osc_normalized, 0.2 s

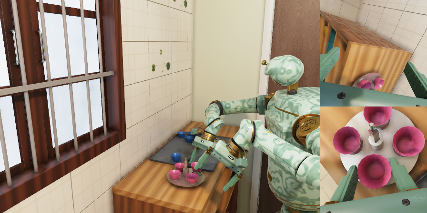R 490 17 66, 38 35 -86, 67 -74 0, 54. L 441 313 164, 56 -8 -83, 82 -12 57, 110. Base. Camera 505 1149 609, 13 -96 -23, -99 -13 -1

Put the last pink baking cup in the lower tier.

[-0.007, -0.001, -0.011, 0.000, 0.000, 0.000, 0.06, 0.000, 0.000, 0.000, 0.000, 0.000, 0.000, -1.00, 0.000, 0.000, 0.000]
